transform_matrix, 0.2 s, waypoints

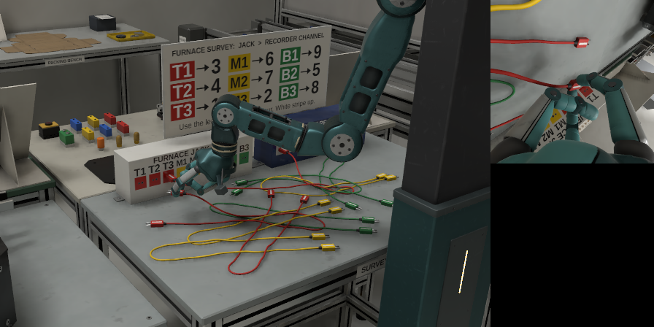R 391 341 67, 49 49 -72, 51 50 69, 25, tips 0 29 106, 15 8 151, -14 8 150. Base. Camera -836 1017 730, 76 -53 -39, -57 -82 3
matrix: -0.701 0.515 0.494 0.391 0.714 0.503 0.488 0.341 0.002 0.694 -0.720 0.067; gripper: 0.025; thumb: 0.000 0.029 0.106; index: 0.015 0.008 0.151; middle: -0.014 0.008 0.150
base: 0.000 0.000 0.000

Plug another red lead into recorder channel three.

matrix: -0.636 0.557 0.535 0.392 0.772 0.456 0.443 0.286 0.002 0.694 -0.720 0.078; gripper: 0.010; index: 0.000 0.000 0.142; middle: 0.001 -0.001 0.141
